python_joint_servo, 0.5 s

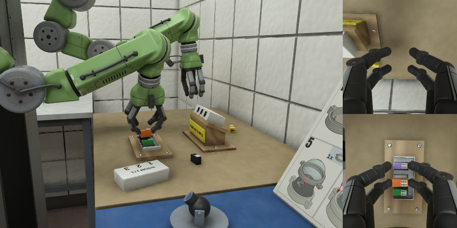R joints -26 -30 65 78 150 144 134, 338 47 68, -18 38 -91, 90 43 0, 27, tips 18 -21 147, 18 22 146, -18 22 147, -18 -22 147. L joints 13 -31 91 57 53 -141 -26, 469 293 131, 13 5 -99, -39 92 0, 30, tips 18 23 146, 18 -23 147, -18 -23 147, -18 23 147. Torso joints 733. Base. Camera 526 -749 303, -13 96 -24, 99 14 1
right.servo_j([-0.457, -0.521, 1.137, 1.368, 2.614, 2.512, 2.336])
right.gripper.move(0.027)
right.move_thumb(0.018, -0.021, 0.147)
right.move_index(0.018, 0.022, 0.146)
right.move_middle(-0.018, 0.022, 0.147)
right.move_ring(-0.018, -0.022, 0.147)
left.servo_j([0.225, -0.537, 1.583, 1.003, 0.931, -2.463, -0.447])
left.gripper.move(0.030)
left.move_thumb(0.018, 0.023, 0.146)
left.move_index(0.018, -0.023, 0.147)
left.move_middle(-0.018, -0.023, 0.147)
left.move_ring(-0.018, 0.023, 0.147)
torso.move(0.733)
base.move(0.000, 0.000, 0.000)

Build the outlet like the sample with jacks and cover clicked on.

right.servo_j([-0.463, -0.515, 1.078, 1.409, 2.661, 2.450, 2.423])
right.move_thumb(0.018, -0.021, 0.146)
right.move_middle(-0.018, 0.019, 0.146)
right.move_ring(-0.018, -0.018, 0.146)
left.servo_j([0.225, -0.538, 1.583, 1.005, 0.930, -2.462, -0.447])
left.move_ring(-0.018, 0.024, 0.146)
